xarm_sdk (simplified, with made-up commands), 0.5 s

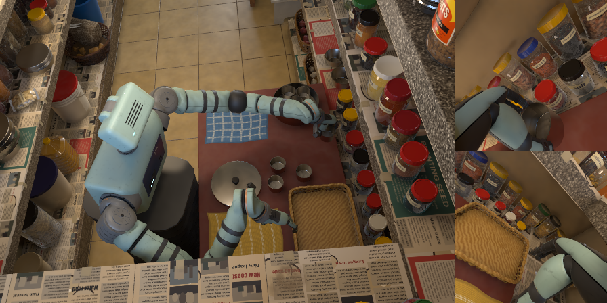R 550 -111 1041, 0 0 -100, 100 0 0, 81, tips 13 -10 103, 18 89 104, 3 90 105. L 674 362 918, 0 0 -100, -82 -57 0, 37, tips 13 -6 105, 12 -74 105, 5 -37 55. Base. Camera 616 -570 2270, -20 49 -85, 97 21 -11
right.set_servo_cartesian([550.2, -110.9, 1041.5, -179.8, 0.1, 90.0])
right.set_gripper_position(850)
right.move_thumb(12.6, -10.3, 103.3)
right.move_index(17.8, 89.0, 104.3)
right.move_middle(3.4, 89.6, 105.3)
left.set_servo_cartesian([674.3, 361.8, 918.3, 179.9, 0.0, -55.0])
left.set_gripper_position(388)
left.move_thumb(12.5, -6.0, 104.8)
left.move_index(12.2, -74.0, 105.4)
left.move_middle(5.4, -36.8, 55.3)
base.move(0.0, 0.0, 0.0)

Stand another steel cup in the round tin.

right.set_servo_cartesian([550.4, -110.1, 1041.5, -179.8, 0.1, 90.0])
left.set_servo_cartesian([627.5, 471.9, 917.8, 180.0, 0.0, -33.0])
left.set_gripper_position(232)
left.move_thumb(12.9, -17.4, 104.5)
left.move_index(12.8, -63.0, 105.4)
left.move_middle(5.4, -37.8, 52.5)
base.move(-0.2, 0.0, 0.0)
